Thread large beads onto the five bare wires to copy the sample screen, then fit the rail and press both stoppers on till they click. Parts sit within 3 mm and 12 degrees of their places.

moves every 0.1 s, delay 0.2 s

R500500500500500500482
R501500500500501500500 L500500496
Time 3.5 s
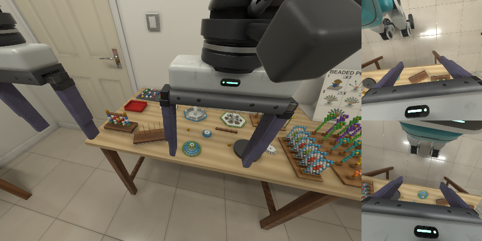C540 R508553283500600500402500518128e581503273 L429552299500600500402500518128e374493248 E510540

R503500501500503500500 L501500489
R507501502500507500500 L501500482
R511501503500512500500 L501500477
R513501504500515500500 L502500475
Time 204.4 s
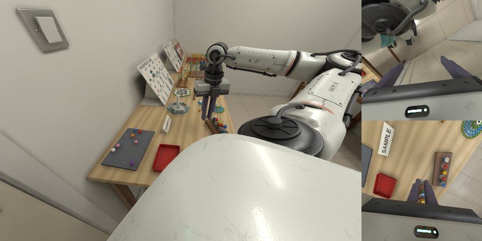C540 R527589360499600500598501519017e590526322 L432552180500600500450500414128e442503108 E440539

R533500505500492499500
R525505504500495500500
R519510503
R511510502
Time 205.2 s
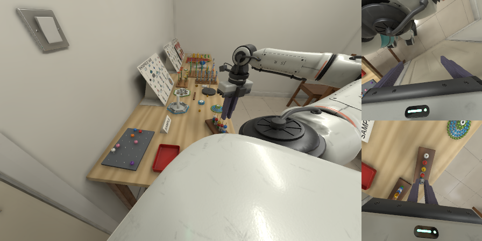C540 R549592363499600500595501532017e599525307 L432552180500600500450500414128e442503108 E440539

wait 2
R500504502
R500508503
R500510503
R500511502
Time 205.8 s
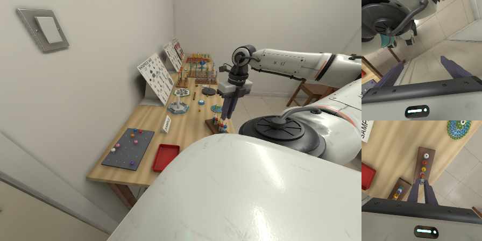C540 R549592363500600500595500532017e599525308 L432552180500600500450500414128e442503108 E440539

R500510500
R499509500
R500511500
R501514500e500504501
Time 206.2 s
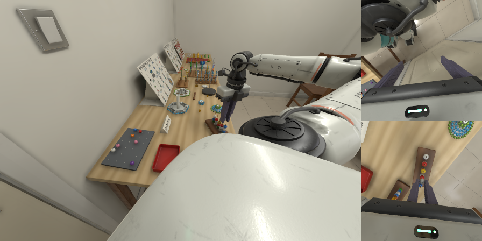C540 R549597364500600500595500532017e599525308 L432552180500600500450500414128e442503108 E440539

R500512500e500506502
R501508500e500502501
hold
hold
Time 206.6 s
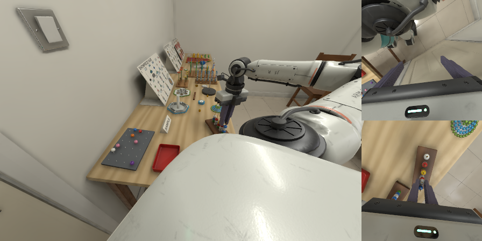C540 R549602364500600500595500532017e599527309 L432552180500600500450500414128e442503108 E440539

hold
R500500500500500499507
hold
R500501500500500500500
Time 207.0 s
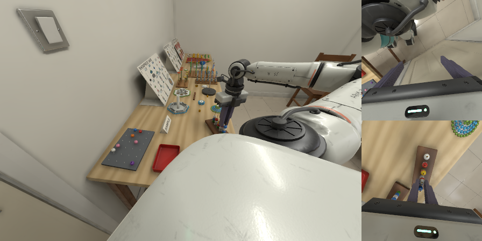C540 R549603364500600500595500532017e599527309 L432552180500600500450500414128e442503108 E440539

hold
hold
R500499500
hold
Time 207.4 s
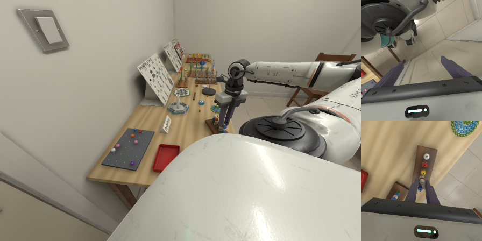C540 R549603364500600500595500532024e598526309 L432552180500600500450500414128e442503108 E440539

hold
hold
R500492500
R500482500
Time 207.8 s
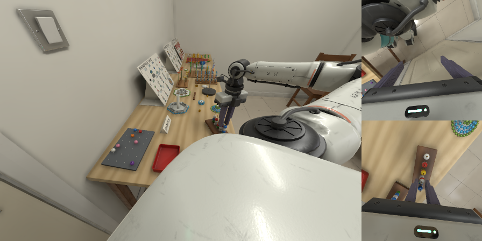C540 R549603364500600500595500532024e598526309 L432552180500600500450500414128e442503108 E440539

R498470500
R495464500e498498503
R488473500500498500500
R479486500500495500500
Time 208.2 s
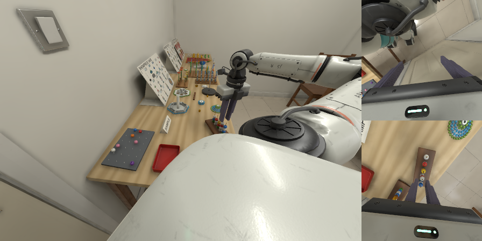C540 R548593364500600500595500532024e598525308 L432552180500600500450500414128e442503108 E440539

R467498501499492500500
R455506501499489500500
R449510501500488500500
R447510502500488500500e472513538
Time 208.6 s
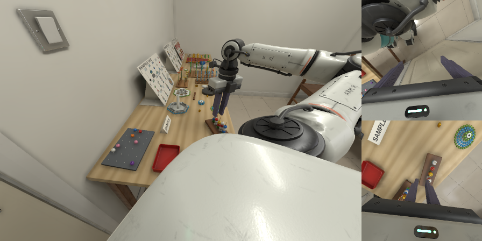C540 R536588365500600500591500541024e595525315 L432552180500600500450500414128e442503108 E440539

R447510502500489500500e468518538
R447510502500489501500
R447510501500488501500
R447510501501488500500
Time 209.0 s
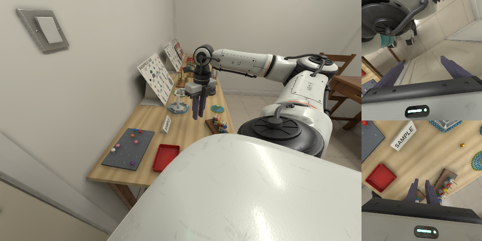C540 R513593365501600499582500557024e582531332 L432552180500600500450500414128e442503108 E440539

R447510502501488500500
R447510501500488501500
R447510501500488501500
R447510502501488501500
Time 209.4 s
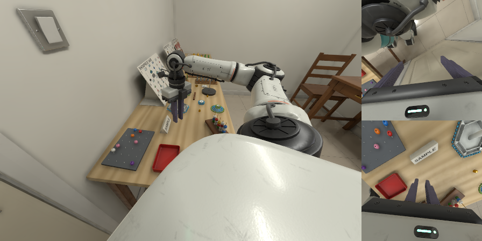C540 R489597366501600499570500571024e563539346 L432552180500600500450500414128e442503108 E440539

R447510502501488501500
R448510502501488500500
R448510502501488501500
R451510501501488501500
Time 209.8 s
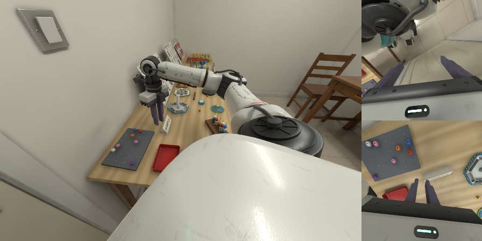C540 R465602366501600499556500583024e540547352 L432552180500600500450500414128e442503108 E440539

R462509501501490501500e465502497
R474509502501493501500e476500497
R481514502
R485519501
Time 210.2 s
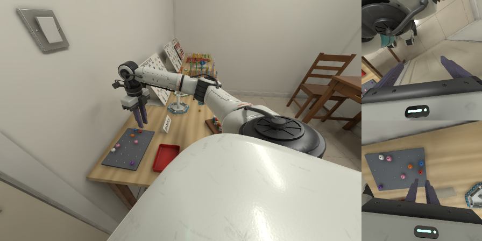C540 R446606367501600499541500591024e519551352 L432552180500600500450500414128e442503108 E440539

R492515501
R498507501
hold
R500500500500499500500
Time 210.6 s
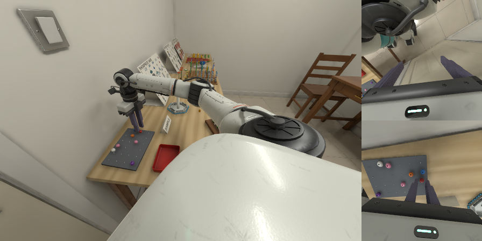C540 R441613367500600500540500592024e513553350 L432553180500600500450500414128e442503108 E440539

R500500500
R500500500500500500500
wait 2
R500502500500498500500
R500505500500496500500
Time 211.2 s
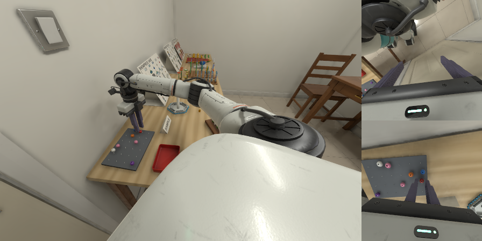C540 R440613367500600500539500592024e513553350 L432552180500600500450500414128e442503108 E440539

R500508500500497500500
R500510500500498500500
R500511500
R500510500
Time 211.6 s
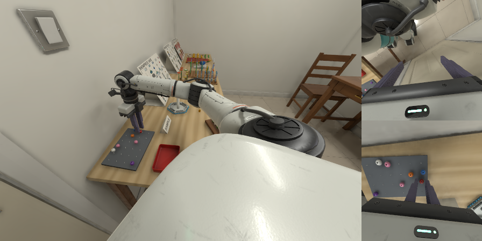C540 R441615367500600500536500593024e513554350 L432552180500600500450500414128e442503108 E440539

R500506500
hold
hold
R500500500500500500491
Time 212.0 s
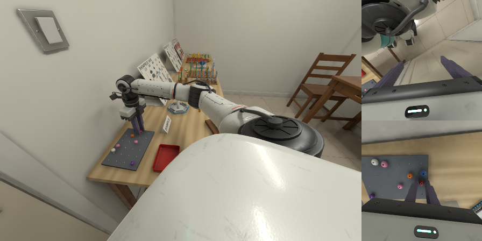C540 R441619367500600500535500594024e513555350 L432552180500600500450500414128e442503108 E440539

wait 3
R500500500500500500497
hold
hold
R500492500
R501482500
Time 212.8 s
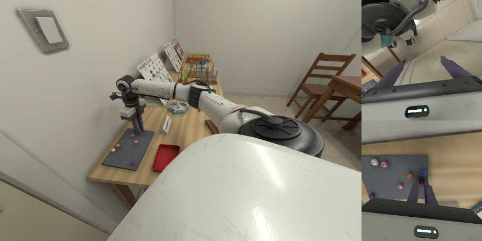C540 R440619367500600500535500594016e513555350 L432552180500600500450500414128e442503108 E440539

R505471501
R510464501
R515470500500503500500
R521481500500506500500
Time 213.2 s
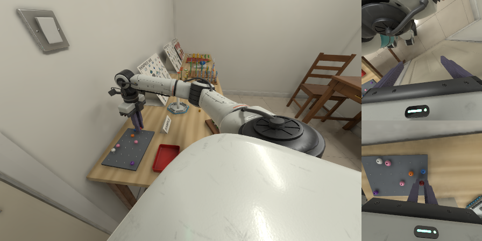C540 R442611367500600500535500594016e514552350 L432553180500600500450500414128e442503108 E440539

R533487501500509500500
R544490502499512500500
R550492502499513499500
R551492501499512499500
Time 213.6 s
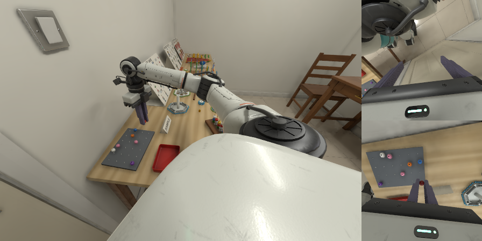C540 R452601367500600501543500590016e524549352 L432553180500600500450500414128e442503108 E440539

R551492501499512499500
R552493502499512500500
R552493502499513500500
R551492501500513499500
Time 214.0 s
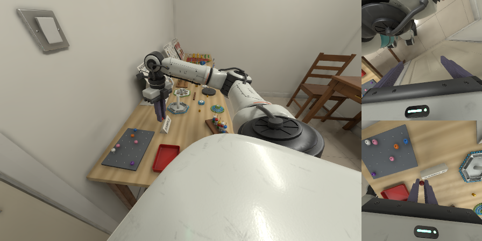C540 R474597368500600500559500581016e546545351 L432552180500600500450500414128e442503108 E440539

R551492501500512499500
R551493502499512499500
R551493502499512500500e538485474
R551492502500512500500
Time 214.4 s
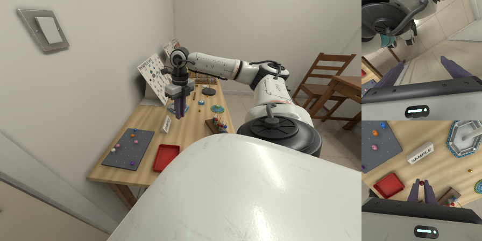C540 R497594369500600501574500568016e568537343 L432553180500600500450500414128e442503108 E440539

R551492502500512500500
R552493502499512499500
R550493502499513499500
R546494501500513499500
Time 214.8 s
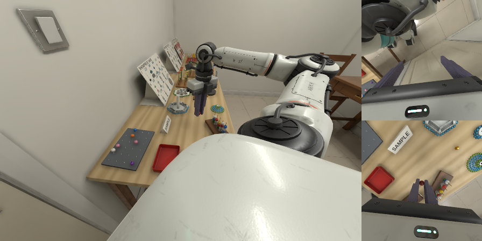C540 R520590370499600501585500552016e584530330 L432552180500600500450500414128e442503108 E440539

R535496501500511500500e515496478
R524500501500508500500e509500486
R519506501
R516510501500501499500
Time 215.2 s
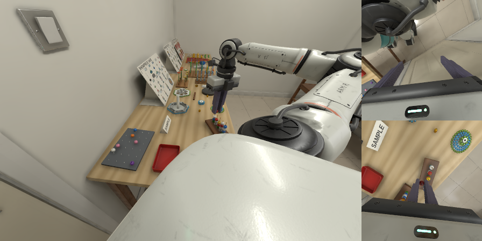C540 R540588370499600500593501535016e593526318 L432552180500600500450500414128e442503108 E440539

R510509501
R503506500
R500503500
hold
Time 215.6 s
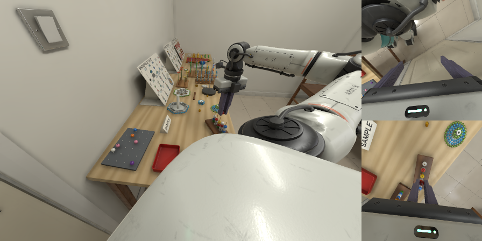C540 R547591371500600500595500532016e596525314 L432552180500600500450500414128e442503108 E440539

hold
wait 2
R499504502
R498508504
R499510503
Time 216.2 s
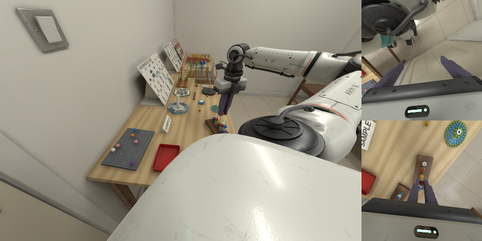C540 R547592371500600500595500532016e596525314 L432552180500600500450500414128e442503108 E440539

R499510502
R500509501
R500509500
R500511500
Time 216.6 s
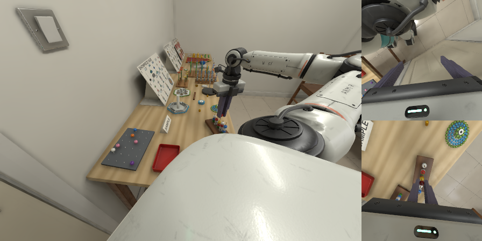C540 R546596372500600500595500532016e595525315 L432552180500600500450500414128e442503108 E440539

R500514500
R500512500
R500508500
hold
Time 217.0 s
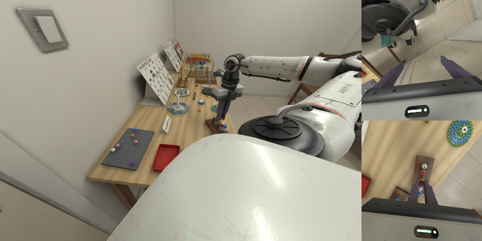C540 R546601372500600500595500532016e595525315 L432552180500600500450500414128e442503108 E440539

hold
R500500500
hold
hold
R500500500500500500507
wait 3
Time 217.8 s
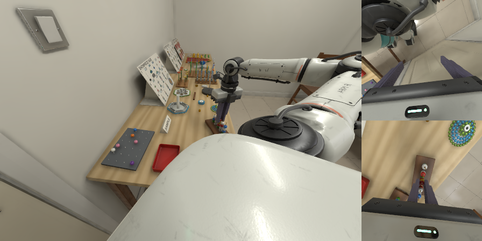C540 R546603372500600500595500532016e595526316 L432552180500600500450500414128e442503108 E440539

hold
hold
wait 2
R500492500e501502499
R500483500e501502499
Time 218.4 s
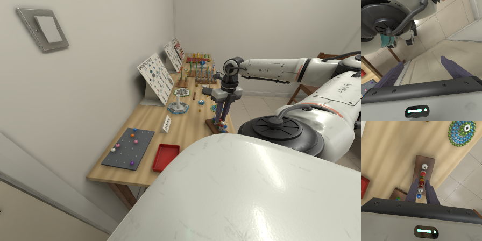C540 R546603372500600500595500532023e595526316 L432552180500600500450500414128e442503108 E440539

R498471500e500499500
R494464500e498498503
R480472500
R465487499
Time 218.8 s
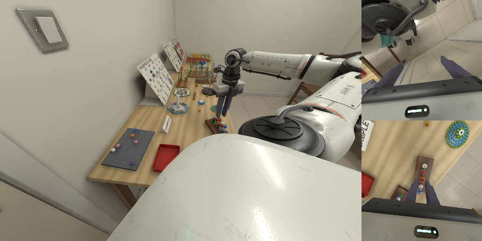C540 R545593372500600500595500532023e595526315 L432552180500600500450500414128e442503108 E440539

R454500499
R451507499
R450510499
R449509499
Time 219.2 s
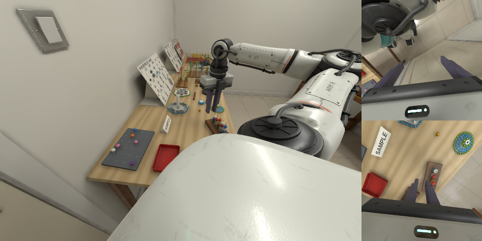C540 R529589372500600500595500532023e589527324 L432552180500600500450500414128e442503108 E440539

R449509499
R450509499
R450509499
R449509499
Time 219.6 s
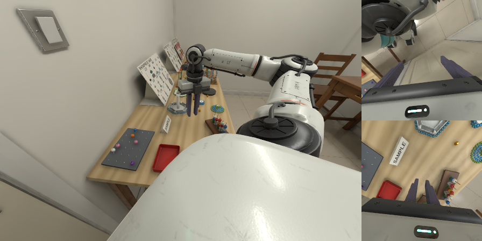C540 R507593371500600500595500532023e576532338 L432552180500600500450500414128e442503108 E440539

R450509499
R450509499
R450509499e453513513
R449509499
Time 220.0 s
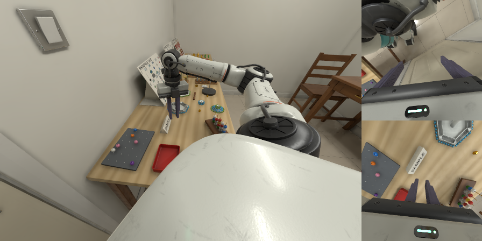C540 R484597371500600500595500532023e557542348 L432552180500600500450500414128e442503108 E440539

R449508499
R450509499
R450509500
R450510500
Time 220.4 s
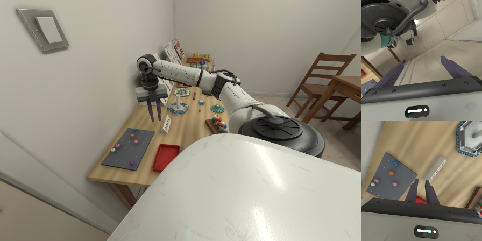C540 R461601370500600500595500532023e535548353 L432552180500600500450500414128e442503108 E440539

R452512500
R457514499
R470517500
R483518501
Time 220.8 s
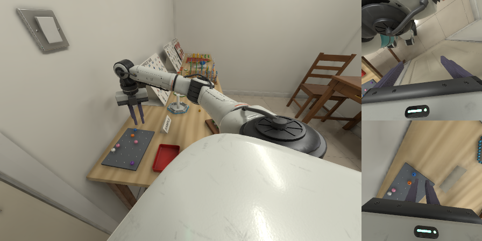C540 R439606370501600499595500532023e513551350 L432552180500600500450500414128e442503108 E440539

R493514501
R498508500
hold
hold
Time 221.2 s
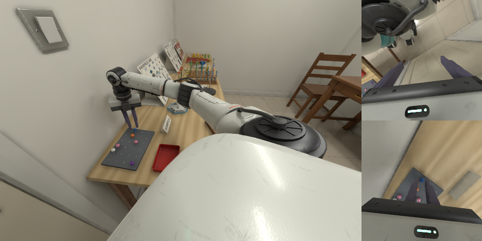C540 R432612370500600500595500532023e504553347 L432552180500600500450500414128e442503108 E440539

hold
hold
hold
R501504501
R502507501
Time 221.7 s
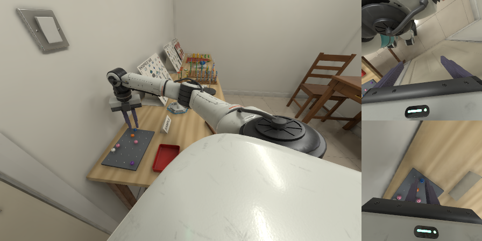C540 R432612370500600500595500532023e504553348 L432552180500600500450500414128e442503108 E440539

R501510501
R500512500
R500510500
R500507500
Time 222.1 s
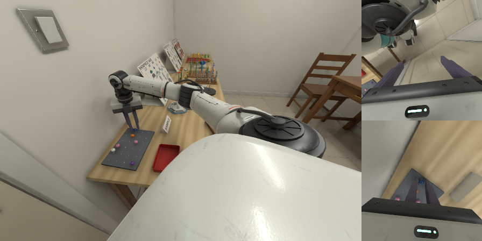C540 R433616370500600500595500532023e504554347 L432552180500600500450500414128e442503108 E440539

hold
hold
R500500500500500500491
hold
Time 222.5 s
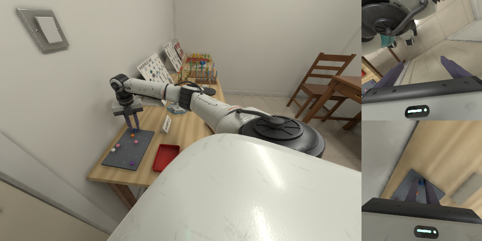C540 R433619370500600500595500532023e504555347 L432552180500600500450500414128e442503108 E440539

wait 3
R500500500500500500497
hold
hold
R500492500
R501482500
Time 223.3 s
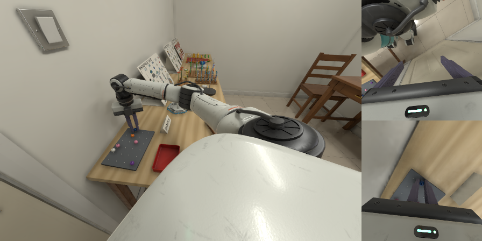C540 R433619370500600500595500532017e504555347 L432552180500600500450500414128e442503108 E440539

R506469501
R514461502
R529466504
R542477505
